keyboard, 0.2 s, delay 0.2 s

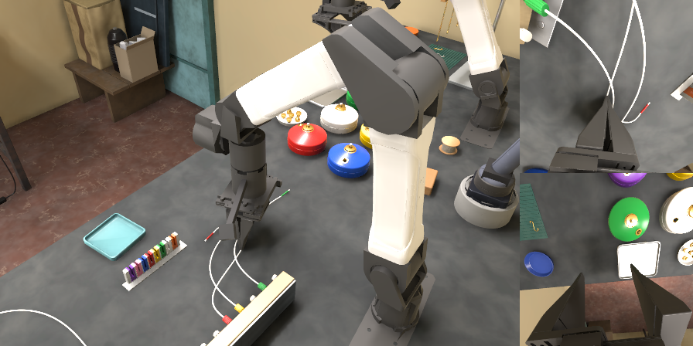R 238 506 1081, 5 100 -8, -57 -4 -82, 75. L -33 612 526, 2 100 -5, -94 4 34, 0. Camera 625, 0 65 76, 100 0 0

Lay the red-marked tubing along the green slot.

L> a2 w4 e1 j1 z15
